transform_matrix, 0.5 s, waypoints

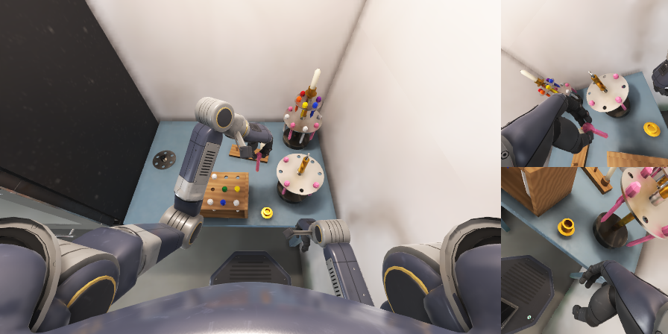R 213 -190 63, -42 1 -91, 91 0 -42, 41, tips 15 19 124, 24 75 126, 7 74 125, -10 40 66, -22 39 60. L 449 -29 287, -1 0 -100, -45 89 0, 13, tips 15 -32 124, 24 -59 126, 6 -61 126, -10 -43 56, -22 -42 51. Base. Head 0 59. Camera 100 0 785, 52 0 -86, 0 -100 0
right matrix: 0.004 0.907 -0.421 0.213 1.000 -0.002 0.006 -0.190 0.004 -0.421 -0.907 0.063; gripper: 0.041; thumb: 0.015 0.019 0.124; index: 0.024 0.075 0.126; middle: 0.007 0.074 0.125; ring: -0.010 0.040 0.066; little: -0.022 0.039 0.060
left matrix: -0.894 -0.448 -0.006 0.449 -0.448 0.894 0.000 -0.029 0.005 0.003 -1.000 0.287; gripper: 0.013; thumb: 0.015 -0.032 0.124; index: 0.024 -0.059 0.126; middle: 0.006 -0.061 0.126; ring: -0.010 -0.043 0.056; little: -0.022 -0.042 0.051
base: 0.000 0.000 0.000
head: 0.000 1.028

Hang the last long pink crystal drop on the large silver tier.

right matrix: 0.005 0.907 -0.421 0.213 1.000 -0.002 0.007 -0.191 0.005 -0.421 -0.907 0.063; thumb: 0.015 0.018 0.124; ring: -0.010 0.040 0.065; little: -0.021 0.039 0.059
left matrix: -0.980 -0.199 -0.002 0.497 -0.199 0.980 -0.008 -0.225 0.003 -0.007 -1.000 0.291; gripper: 0.000; thumb: 0.017 -0.044 0.121; index: 0.023 -0.053 0.124; middle: 0.006 -0.056 0.124; ring: -0.010 -0.042 0.056; little: -0.021 -0.042 0.051
